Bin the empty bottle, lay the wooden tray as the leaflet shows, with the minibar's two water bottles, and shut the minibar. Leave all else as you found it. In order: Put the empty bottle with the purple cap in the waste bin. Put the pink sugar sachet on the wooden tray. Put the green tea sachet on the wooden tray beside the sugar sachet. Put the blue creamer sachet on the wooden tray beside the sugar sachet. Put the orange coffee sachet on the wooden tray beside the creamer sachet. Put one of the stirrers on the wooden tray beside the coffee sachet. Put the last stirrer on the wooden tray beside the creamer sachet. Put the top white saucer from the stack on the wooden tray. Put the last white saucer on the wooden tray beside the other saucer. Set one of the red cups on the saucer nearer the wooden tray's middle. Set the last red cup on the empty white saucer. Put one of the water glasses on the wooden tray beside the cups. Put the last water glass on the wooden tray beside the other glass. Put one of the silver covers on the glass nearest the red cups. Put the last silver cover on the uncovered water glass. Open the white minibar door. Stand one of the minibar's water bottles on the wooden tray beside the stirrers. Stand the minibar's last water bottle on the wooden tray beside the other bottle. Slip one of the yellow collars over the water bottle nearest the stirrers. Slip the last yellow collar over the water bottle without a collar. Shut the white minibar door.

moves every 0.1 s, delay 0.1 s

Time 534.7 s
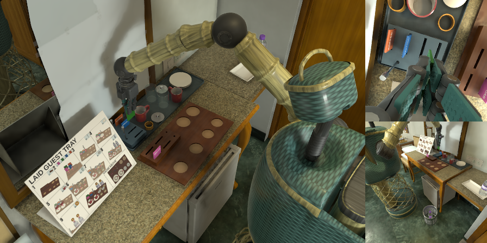C548 R445810548499600500582501443004e541689519

R525510463500499499500
R525523464e504491485
R523529465e500495488
R523530465500499500500
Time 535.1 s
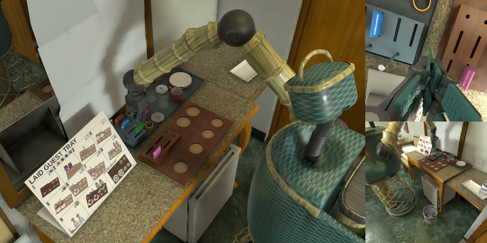C548 R456815532500600501583501445004e545681510

R522529467
R516525476499499500500
R509520487499499500500
R504511495
